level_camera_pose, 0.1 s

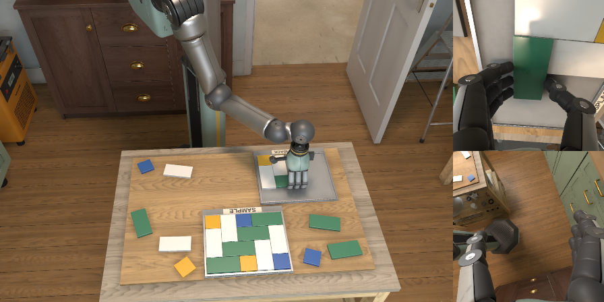R -669 730 1576, -9 80 -60, -99 1 16, 126, tips 0 -75 145, 23 74 147, 0 74 147, -23 74 147. L 237 1179 917, 0 100 -2, -8 2 100, 45, tips 0 33 145, 23 -30 147, 0 -30 147, -23 -30 146. Base. Camera 2063, 0 75 66, 100 0 0
R333683644491580440401501516126t500500500i500500500m500500500r500500500 L559795479500600498492502600045t500500500i500500500m500500500r500500500 B500500500

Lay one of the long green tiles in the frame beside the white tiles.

L559796480500600498492502600045t500501500i500499500m500499500r500499500
